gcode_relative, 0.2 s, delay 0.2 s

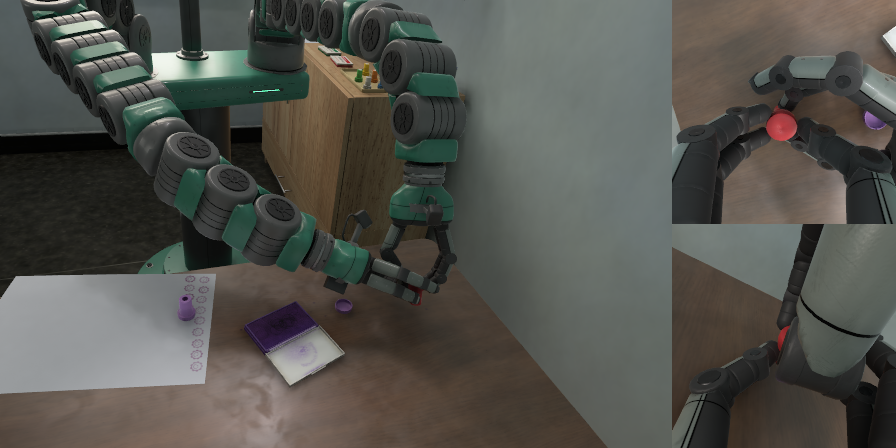R 936 43 42, 53 78 -34, 75 -24 62, 26, tips 0 -10 146, 12 51 147, -12 14 142. L 935 48 64, 35 -12 -93, -51 -86 -8, 21, tips 0 19 146, 12 -19 147, -12 -19 147. Camera 1297 -373 519, -67 48 -57, 51 85 12

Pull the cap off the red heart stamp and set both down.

T1 G91 G1 X0.0 Y0.0 Z0.0 A0.0 B0.0 C0.0 S10.8
T2 G91 G1 X-0.5 Y0.3 Z2.0 A0.0 B0.0 C0.0 S1.3
T2 M100 (thumb) 0.0 -15.7 -10.1
T2 M100 (index) 0.0 12.7 -6.6
T2 M100 (middle) 0.0 12.9 -6.4
